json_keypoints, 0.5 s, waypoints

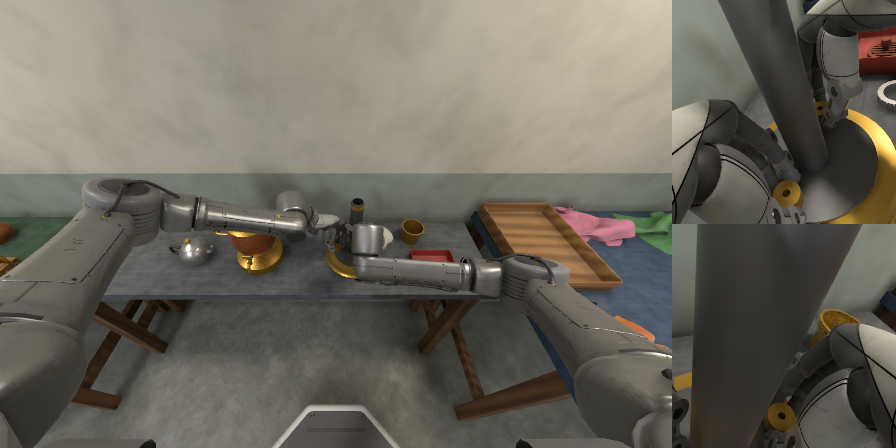R 635 -114 53, 20 17 -96, 66 -75 1, 19, tips 16 35 133, 26 69 136, 7 72 136, -11 63 132. L 637 -4 55, -21 -18 -96, -65 76 0, 19, tips 16 -35 134, 26 -70 135, 6 -71 136, -11 -65 131. Base. Head 0 46. Camera 138 0 685, 69 0 -72, 0 -100 0
{"right": {"points": [610.4, -134.2, 169.1, 621.9, -99.2, 53.2, 647.8, -128.9, 53.5], "thumb": [16.1, 34.9, 133.2], "index": [26.0, 69.3, 135.6], "middle": [6.8, 71.7, 135.8], "ring": [-11.4, 63.4, 131.7]}, "left": {"points": [662.1, 16.9, 170.2, 624.6, 10.6, 54.7, 650.1, -19.3, 54.7], "thumb": [16.0, -34.9, 134.3], "index": [25.7, -69.8, 135.4], "middle": [6.1, -71.0, 135.6], "ring": [-11.4, -64.5, 130.9]}, "base": [0.0, 0.0, 0.000], "head": [0.000, 0.800]}

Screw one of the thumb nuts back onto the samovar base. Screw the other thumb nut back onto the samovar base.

{"right": {"points": [623.6, -144.6, 169.5, 611.3, -107.6, 53.7, 655.0, -121.4, 53.8], "thumb": [15.0, 31.7, 133.2], "index": [25.5, 72.4, 134.8], "middle": [6.7, 74.7, 135.7], "ring": [-11.4, 68.0, 131.7]}, "left": {"points": [646.0, 24.2, 169.7, 610.5, 1.5, 54.4, 659.8, -14.6, 54.0], "thumb": [14.8, -26.8, 134.5], "index": [24.6, -75.2, 135.7], "middle": [6.1, -76.3, 135.6], "ring": [-11.5, -73.0, 130.9]}, "base": [0.2, 0.0, 0.000], "head": [0.005, 0.799]}
